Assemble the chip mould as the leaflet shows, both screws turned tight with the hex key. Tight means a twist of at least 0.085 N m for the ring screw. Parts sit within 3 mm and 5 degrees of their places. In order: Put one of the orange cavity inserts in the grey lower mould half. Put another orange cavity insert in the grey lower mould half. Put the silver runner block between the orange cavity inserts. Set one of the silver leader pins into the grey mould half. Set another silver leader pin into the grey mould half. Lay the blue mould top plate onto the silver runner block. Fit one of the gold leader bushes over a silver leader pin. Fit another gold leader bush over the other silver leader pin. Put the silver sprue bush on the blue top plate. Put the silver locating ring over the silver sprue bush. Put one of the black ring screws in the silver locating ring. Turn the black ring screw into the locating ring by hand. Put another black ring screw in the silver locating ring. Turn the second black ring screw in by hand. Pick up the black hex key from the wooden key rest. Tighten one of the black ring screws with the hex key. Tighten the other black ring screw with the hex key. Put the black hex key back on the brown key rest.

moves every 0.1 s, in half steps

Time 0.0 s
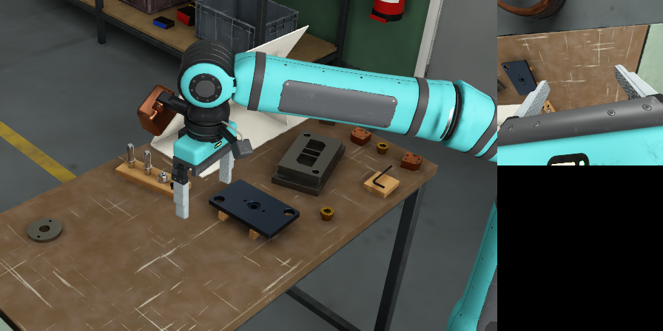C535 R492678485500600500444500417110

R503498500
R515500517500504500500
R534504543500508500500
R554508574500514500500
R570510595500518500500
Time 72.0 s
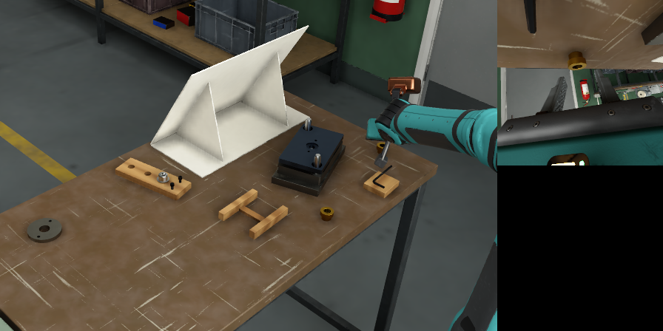C535 R603738633509567574401500512048

R500510500
R501522501
R501528501
R501522499
hold
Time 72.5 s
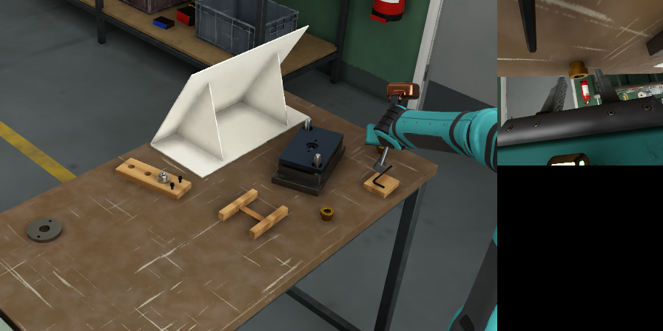C535 R603743634509567574401500512048

R500502497
hold
R501498499
hold
R501498499500500500460
R500498497500500500460
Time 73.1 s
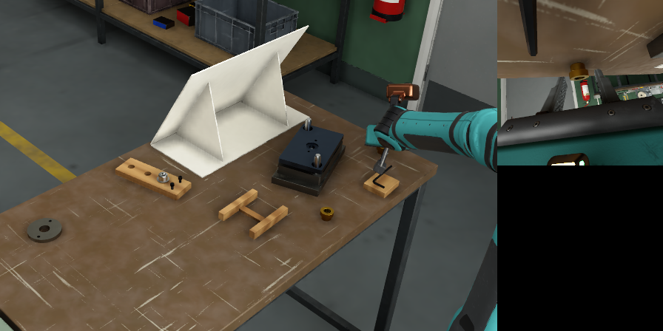C535 R603743634509567574401500512044

R500498497500500500460
R500496497500500500490
R501496499500500500490
R501496499500500500490
hold
hold
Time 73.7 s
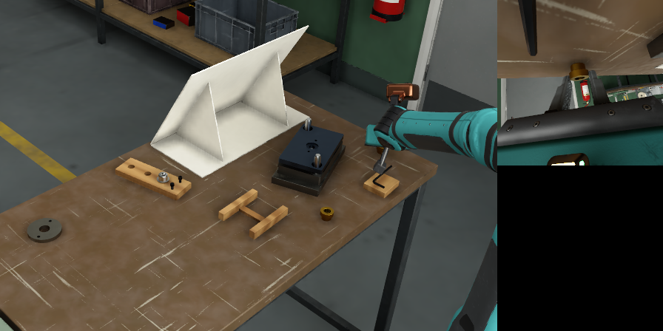C535 R603743634509567573401500512030

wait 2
R500486497
R499470499501498501500
R489442497501490501500
R474420498500482500500
R448408497500472500500
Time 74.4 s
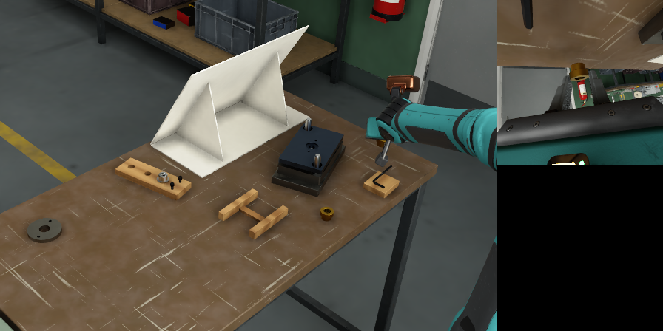C535 R601736634506567574400500508030

R418408499500468500500
R392422500501464501500
R377436499501462501500
R368450499501462501500
R366458499501462501500
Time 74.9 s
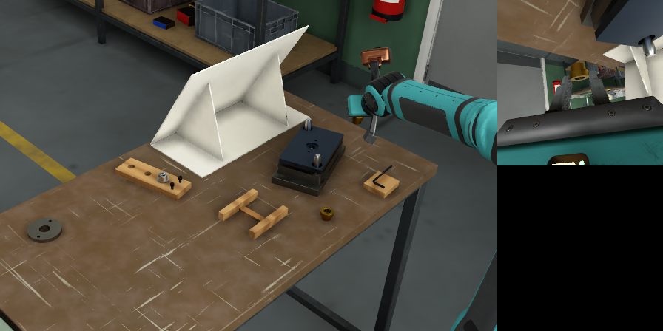C535 R580720634488567573401500483030

R363466499500462500500
R367472497500464503500
R390490497500470503500
R418506496500476503500
R453516497
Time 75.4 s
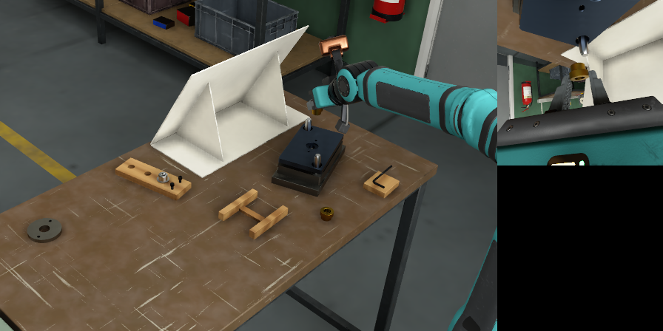C535 R554716633471567568408500460030

R479516496
R494510497
hold
hold
hold
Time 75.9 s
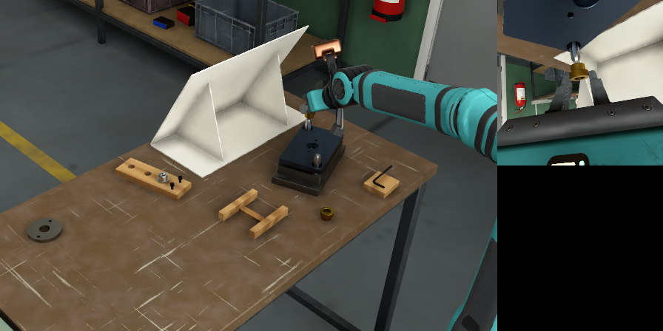C535 R552718633468567567409500458030

R501508499
R501516499
R501522499
R500522497
R500520497
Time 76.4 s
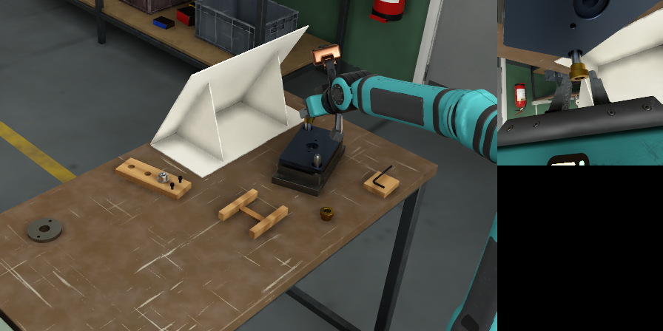C535 R552722633468567567409500458030

R500520497
R501518499
R501516499
R503514497
R501512496
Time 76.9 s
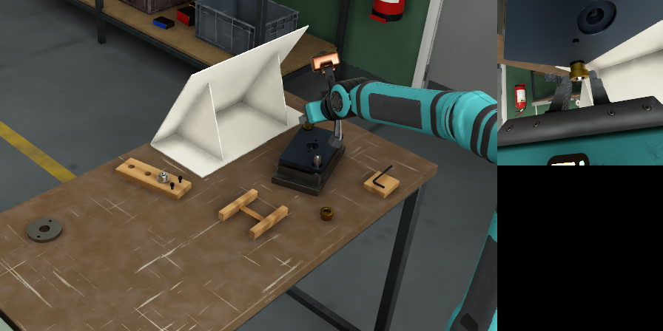C535 R552727633468567567409500458030

R500508497
R500506497
hold
hold
hold
R501502499
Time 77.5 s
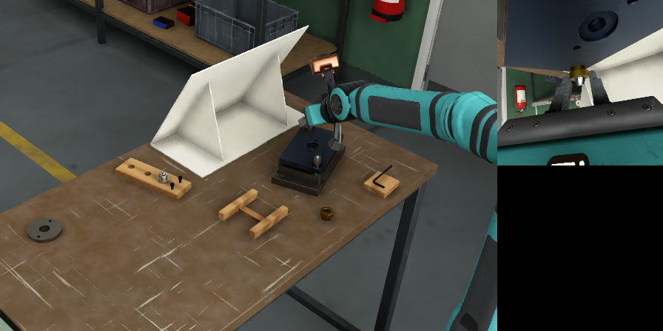C535 R552728633468567567409500458030

R500506497
R500508497
R500508497
R501506499
R501504499
